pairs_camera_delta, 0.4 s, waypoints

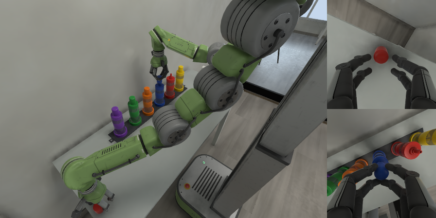R -23 -195 983, 2 67 74, 88 -36 30, 14, tips 19 -15 146, 18 16 146, -18 3 139, -18 -8 143. L -256 368 645, -2 72 69, -96 -21 20, 47, tips 19 31 146, 18 -31 147, -18 -31 146, -18 32 146. Base. Camera 1507, 2 -73 -69

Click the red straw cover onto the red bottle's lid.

R: position x=+1 y=+24 z=+21 rotation rx=+0.3 ry=-0.3 rz=+0.3 grip=-14 thumb thumb_x=-2 thumb_y=+5 thumb_z=-2 index index_x=+6 index_y=-10 index_z=-3 middle middle_x=+2 middle_y=-1 middle_z=+0 ring ring_x=+0 ring_y=+3 ring_z=-1 | L: position x=+2 y=+2 z=+1 rotation rx=+0.0 ry=-0.2 rz=+0.2 grip=+1 index index_x=+0 index_y=+0 index_z=+1 middle middle_x=+0 middle_y=+0 middle_z=+0 ring ring_x=+0 ring_y=-1 ring_z=+0 | base forward=+0 left=+0 turn_left=+0.0
